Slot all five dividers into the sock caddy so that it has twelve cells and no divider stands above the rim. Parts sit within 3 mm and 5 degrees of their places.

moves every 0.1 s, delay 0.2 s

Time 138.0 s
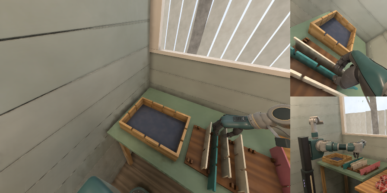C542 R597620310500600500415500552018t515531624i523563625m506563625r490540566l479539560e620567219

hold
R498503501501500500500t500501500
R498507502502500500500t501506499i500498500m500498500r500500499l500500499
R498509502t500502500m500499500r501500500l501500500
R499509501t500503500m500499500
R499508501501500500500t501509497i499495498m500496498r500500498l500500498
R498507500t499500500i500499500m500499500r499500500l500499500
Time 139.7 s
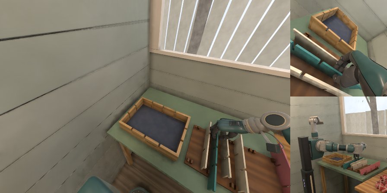C542 R598628310500600502415499552013t515533624i524561625m506560625r490540566l478539560e620570219

Ri499495500
Rt500505500i499494500m500495500
Rt500501500i500494500m500495500
Rt500503499i500498499m500499499
Rt501512495i499496497m500497497r500501498l501501498
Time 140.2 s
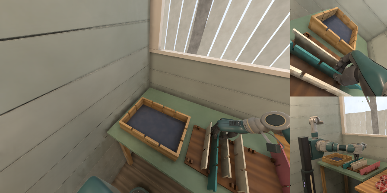C542 R598628310500600502415499552003t515536625i524554626m506555626r490540566l478539560e620570219

Rt502520492i498493496m500494496r500500497l501500497
Rt502520492i497491496m499492496r500500497l501500497
Rt502518493i497490496r500500497l501500497
Rr500500497
Rr500500497l500500498
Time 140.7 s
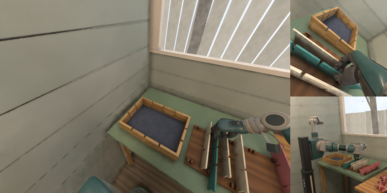C542 R598628310500600502415499552001t515539624i523555625m506555625r490540563l479539556e620570219

Rr500500497l500500498
R499498500
R499493500r500501497l500501498
R499485500499500500500
R499472500498500501500
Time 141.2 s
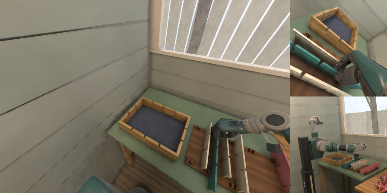C542 R598628310500600502415499552001t515539624i523555625m505555625r490540559l479540553e620570219

R499461500497500502500r500501499l500501499e501483505
R499455501496500502500
R498454501495500502500
R493456503496504502500r499501499l500501499
R487461505496508502500
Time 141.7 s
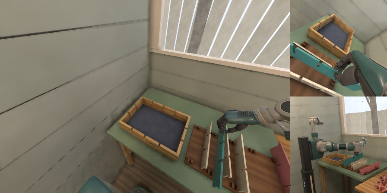C542 R598608310497600497415499552001t515539624i523555625m505555624r490541557l478541552e620562222

R480476507497513501500
R475491510498517500500
R473501511499519500500e500493499
R472501511500519500500
R472501510500519500500
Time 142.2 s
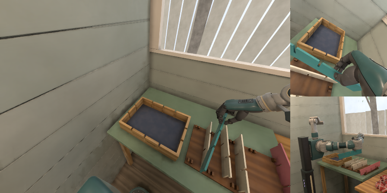C542 R588598315493600493430500571001t515539624i523555625m505555624r490542556l478542551e620557223

R472502510500520500500
R472501511500520501500
R471501511500519501500
R471501511499519500500
R472501510499519500500e496487514
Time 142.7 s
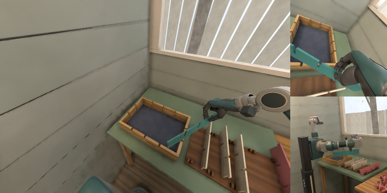C542 R574599321491599496458500591001t515539624i523555625m505555624r490542556l478542551e619554225

R472501510500520501500
R472500510500520501500
R472500511500519500500
R472501511500519500500
R472502511500520500500
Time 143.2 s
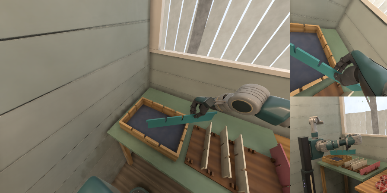C542 R560600326489599498491501600001t515539624i523555625m505555624r490542556l478542551e616548236

R473501510500520501500e485491530
R472501510500519501500
R472500510500519501500
R472501511500520500500
R473502511500519500500t501517493r500501500
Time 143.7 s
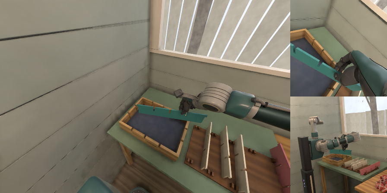C542 R546601332487599502525502597001t515539624i523555625m505555624r490542556l478542551e608544252

R474509510500517500500
R479516508500515501500e478504527
R487519504500509501500
R494515501
R498509499
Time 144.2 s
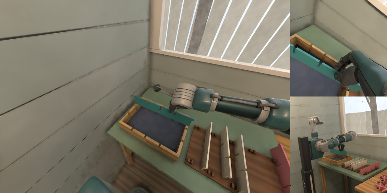C543 R536607337487599505551502586001t514539624i523555625m505555624r490543556l478542551e597545266

hold
hold
hold
R498500500501500499500
R497502500502500499500
